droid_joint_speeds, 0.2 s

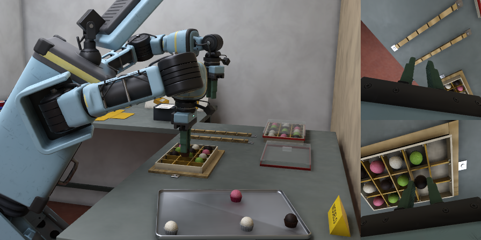R joints 142 24 -106 113 -74 77 108, 430 -67 62, 0 0 -100, -41 -91 0, 26. L joints 151 40 -113 76 -67 93 53, 590 305 172, 0 0 -100, 35 -94 0, 25. Torso joints 346. Base. Camera 221 -1430 458, 14 97 -22, 99 -14 1

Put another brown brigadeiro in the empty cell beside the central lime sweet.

[-0.09, 0.01, -0.07, 0.04, -0.13, -0.08, 0.04, 0.77, 0.00, 0.00, 0.00, 0.00, 0.00, 0.00, 0.00, 0.77, 0.000, 0.000, 0.000, 0.00]
